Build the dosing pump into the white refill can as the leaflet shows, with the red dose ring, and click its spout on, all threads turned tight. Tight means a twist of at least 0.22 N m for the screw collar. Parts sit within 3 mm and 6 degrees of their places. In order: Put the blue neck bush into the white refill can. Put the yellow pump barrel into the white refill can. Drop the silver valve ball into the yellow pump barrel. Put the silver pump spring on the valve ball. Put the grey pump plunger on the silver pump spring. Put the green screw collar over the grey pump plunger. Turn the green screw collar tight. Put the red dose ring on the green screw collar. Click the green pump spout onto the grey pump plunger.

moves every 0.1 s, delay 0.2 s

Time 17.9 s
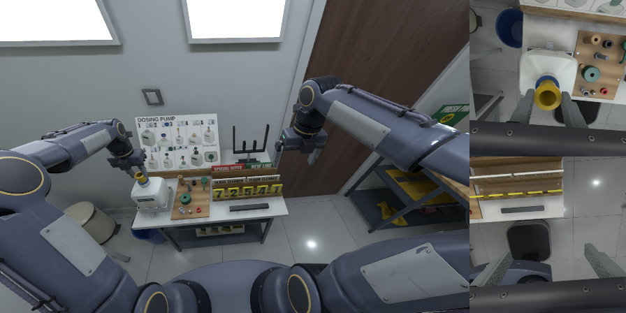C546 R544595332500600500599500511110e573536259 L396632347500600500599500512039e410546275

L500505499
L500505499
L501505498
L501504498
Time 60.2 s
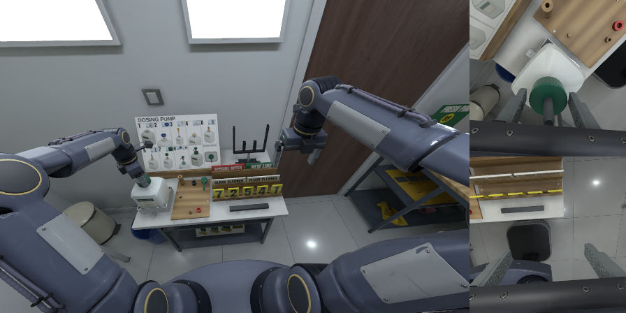C546 R544595332500600500599500511110e573536259 L396640347500600500580499440063e407548277

L500500499500444500500
L500499499500444500500
L500499499500442500500
L501499499500443500500
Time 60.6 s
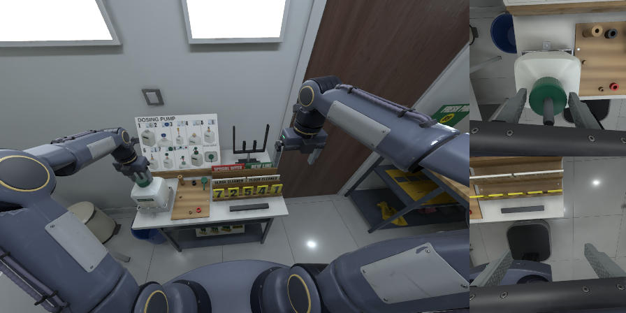C546 R544595332500600500599500511110e573536259 L396640347500600500599499517063e410547278

L501500499500443500500
L500500499500443500500
L500499499500444500500
L500499499500444500500
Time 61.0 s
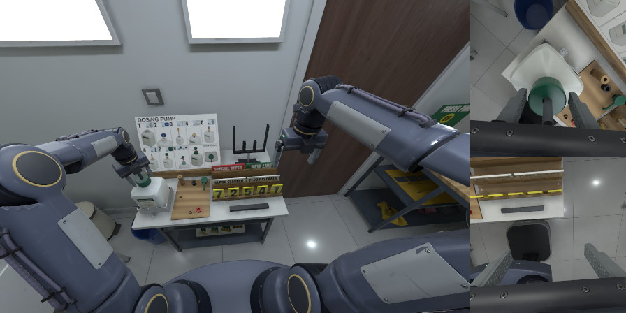C546 R544595332500600500599500511110e573536259 L396640347500600500553500585063e415546279

L501499499500444500500
L501499499500443500500
L500499499500443500500
L500500499500444500500
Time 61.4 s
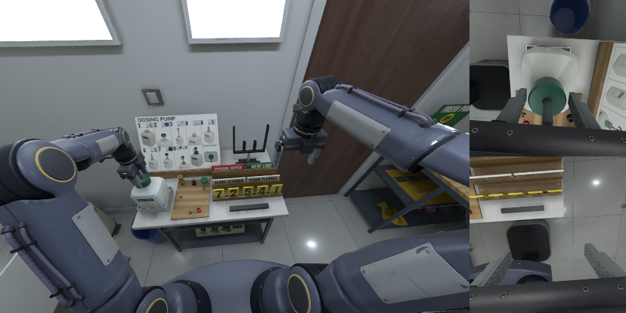C546 R544595332500600500599500511110e573536259 L396639347500600500474500596063e420545281

L500500499500443500500
L501499499500444500500
L500499499500447501500
L500499499500466501500
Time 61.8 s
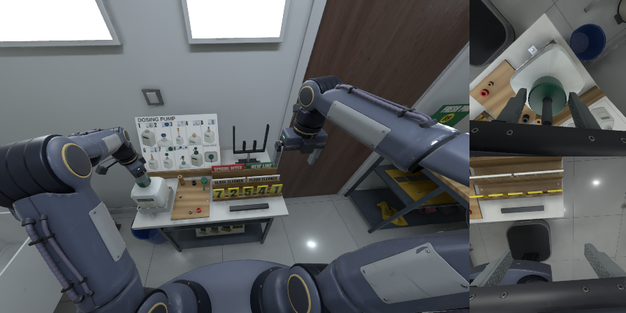C546 R544595332500600500599500511110e573536259 L396640347500600500411500545063e425545284

L500500499500487500500
hold
L500499499500500500483
hold
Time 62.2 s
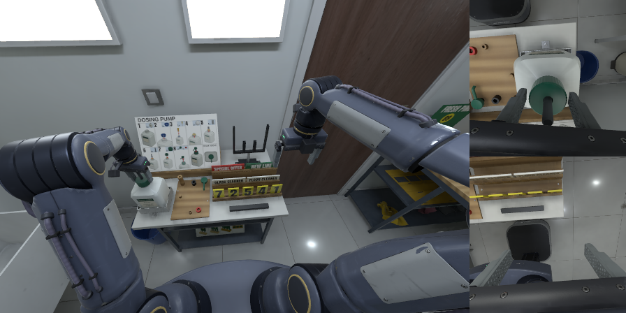C546 R544595332500600500599500511110e573536259 L396640347500600500400500507063e428545285

hold
hold
hold
hold
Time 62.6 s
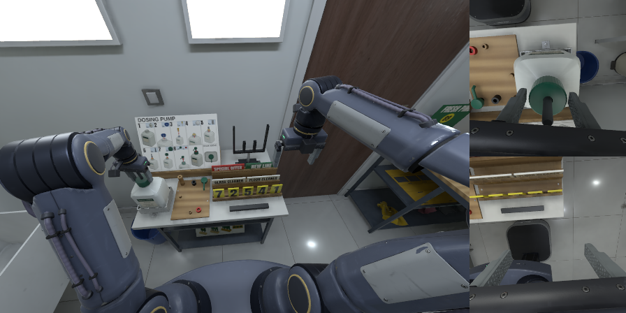C546 R544595332500600500599500511110e573536259 L396639347500600500400500506055e428545285

hold
hold
L500500499500522500490
L500500499500544500500
L500500498500554500500
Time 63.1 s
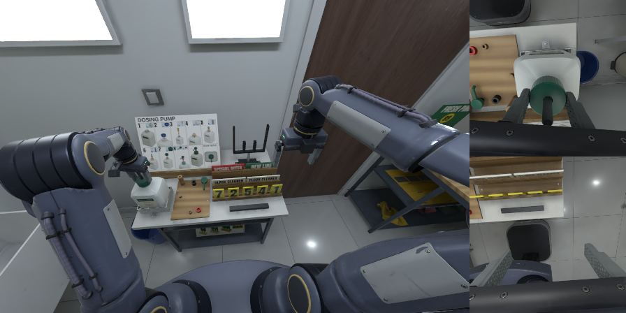C546 R544595332500600500599500511110e573536259 L396639347499600500402500518052e427545285

L500500499500554500500
L500500499500555500500
L500500499500555500500
L500500499500554500500
